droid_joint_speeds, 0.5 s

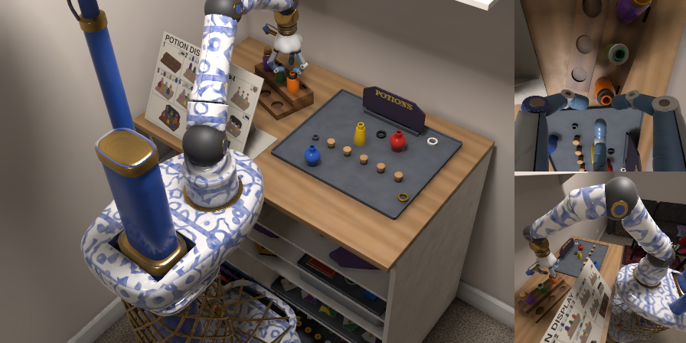R joints -29 42 -20 81 16 56 38, 589 159 144, 4 2 -100, 84 -54 3, 35, tips 0 -26 132, 22 13 133, -22 13 132. Torso joints 587. Base. Camera -718 -935 1409, 50 49 -71, 65 -76 -7

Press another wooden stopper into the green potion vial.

[0.21, -0.27, -0.11, 0.57, 0.04, -0.23, -0.06, 0.75, 0.000, 0.000, 0.000, 0.000, 0.000, 0.000, -0.002, 0.000, 0.000, 0.000, 0.000, 0.000, 0.000]
